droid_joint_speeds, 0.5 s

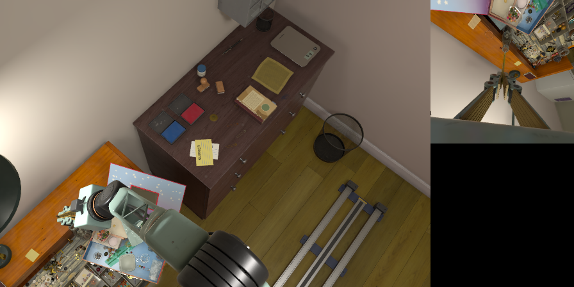R joints -16 33 107 80 25 -110, 855 390 305, 38 55 -75, -83 56 -1, 6. Torso joints 146. Base. Camera 401 176 1561, 30 -26 -92, -55 -84 6

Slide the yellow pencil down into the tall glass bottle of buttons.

[0.00, 0.11, 0.05, 0.35, -0.01, -0.39, 1.00, 0.000, 0.000, 0.000, 0.000]
